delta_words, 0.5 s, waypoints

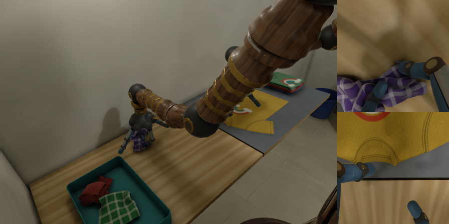R 265 654 958, -1 100 1, -11 1 -99, 90, tips 0 -55 179, 146 0 157, 0 55 179, -145 0 158. L -174 751 850, -1 100 1, 62 1 -78, 36, tips 0 27 179, 144 0 160, 0 -28 179, -145 0 159. Base. Camera 778, -4 57 82, 100 8 0

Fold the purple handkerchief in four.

R right 0 open 1t500500500i500500500m500500500r499500499 L right 4 up 9 near 6 cw 2 close 8t500497500i504500497m500505500r498500498 B500500500
